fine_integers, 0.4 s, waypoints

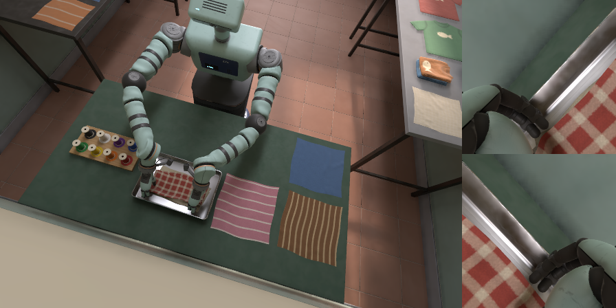R 767 -110 812, 0 0 -100, 100 -3 0, 30, tips 13 18 104, 18 61 105, 3 61 105. L 773 82 812, 0 0 -100, -100 3 0, 30, tips 12 -18 104, 18 -61 105, 4 -61 105. Base. Camera 950 210 1754, -42 -4 -91, -26 96 8
76705,-11026,81157,-22528,-21859,-46,3036,1297,1803,10442,1777,6085,10541,344,6112,10509,77273,8212,81198,-21882,22533,2,3035,1225,-1787,10412,1792,-6055,10471,376,-6110,10491,0,0,0

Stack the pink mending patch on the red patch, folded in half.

76731,-11077,82959,-22532,-21860,-47,3462,1297,1603,10442,1777,6285,10541,343,6327,10509,77376,8232,83134,-21744,22585,-70,3711,1317,-1409,10411,1795,-6452,10473,375,-6545,10491,4,-17,-1
